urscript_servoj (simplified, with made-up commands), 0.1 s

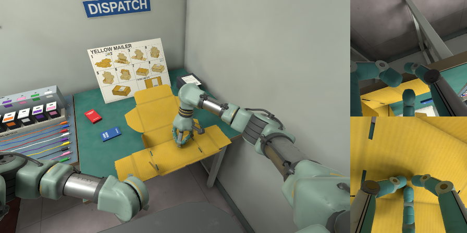R joints 59 29 -62 70 113 -114 -15, 539 -190 819, -17 19 -97, 6 98 18, 11, tips 0 -13 146, 12 7 147, -12 7 147. L joints 71 15 -113 124 80 -118 85, 375 60 803, 40 12 -91, -30 95 -1, 10, tips 0 0 147, 17 -9 108, -17 -9 108. Torso joints 392. Base. Head -18 44. Camera 101 -25 1431, 69 -22 -69, -31 -95 0
right: servoj([1.0306, 0.5050, -1.0788, 1.2303, 1.9723, -1.9919, -0.2589])
right: rq_move(235)
right: set_thumb([0.000, -0.013, 0.146])
right: set_index([0.012, 0.007, 0.147])
right: set_middle([-0.012, 0.007, 0.147])
left: servoj([1.2398, 0.2603, -1.9777, 2.1729, 1.4043, -2.0649, 1.4808])
left: rq_move(238)
left: set_thumb([0.000, 0.000, 0.147])
left: set_index([0.017, -0.009, 0.108])
left: set_middle([-0.017, -0.009, 0.108])
set_torso([0.392])
set_base([0.000, 0.000, 0.0000])
set_head([-0.3105, 0.7637])

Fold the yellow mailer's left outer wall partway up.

right: servoj([1.0115, 0.4990, -1.0752, 1.2130, 1.9546, -1.9753, -0.2783])
right: rq_move(218)
right: set_thumb([0.000, -0.027, 0.152])
right: set_middle([-0.013, 0.006, 0.147])
left: servoj([1.2123, 0.2950, -1.9390, 2.0961, 1.3434, -1.9948, 1.3419])
left: rq_move(237)
set_base([0.000, 0.000, 0.0002])
